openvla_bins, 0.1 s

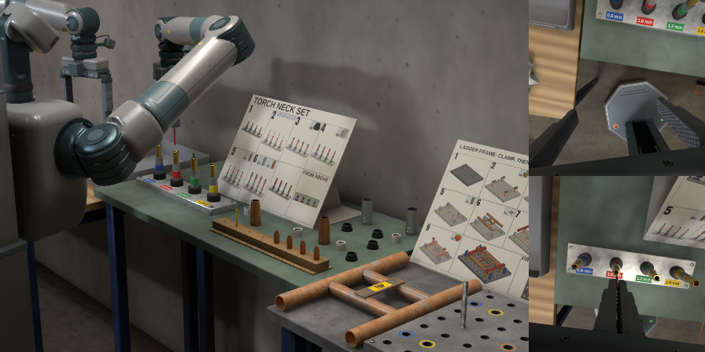R -253 -149 2422, 1 96 28, 63 21 -75, 3. L -470 -151 2308, 0 96 29, 83 15 -53, 128. Base. Camera 757, -1 -96 -29

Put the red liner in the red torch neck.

128 128 128 128 128 128 0 128 128 128 128 128 128 255 128 128 128
